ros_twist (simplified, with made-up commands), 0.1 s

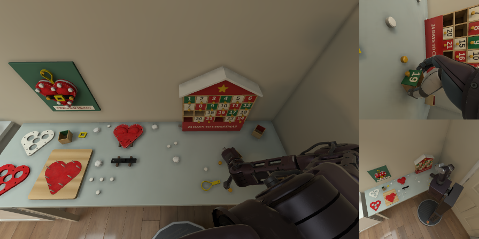R 304 -396 813, 4 -57 -82, 100 7 0, 51, tips 13 8 105, 20 72 106, 5 71 105, -8 34 55, -17 33 50. Base. Head -26 52. Camera 118 -36 1522, 56 -27 -78, -44 -90 0

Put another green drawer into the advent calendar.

twist: {linear: {x: 0.004, y: 0.000, z: 0.000}, angular: {x: 0.00, y: 0.00, z: 0.00}}
gripper: {position: 0.044}
thumb: {thumb_x: 0.000, thumb_y: 0.030, thumb_z: 0.004}
index: {index_x: 0.000, index_y: -0.025, index_z: 0.000}
middle: {middle_x: 0.000, middle_y: -0.035, middle_z: 0.000}
ring: {ring_x: 0.000, ring_y: 0.000, ring_z: 0.000}
little: {little_x: 0.000, little_y: 0.000, little_z: 0.000}
cmd_vel: {linear: {x: 0.000, y: 0.000}, angular: {z: 0.00}}
head: {pan: 0.00, tilt: 0.00}
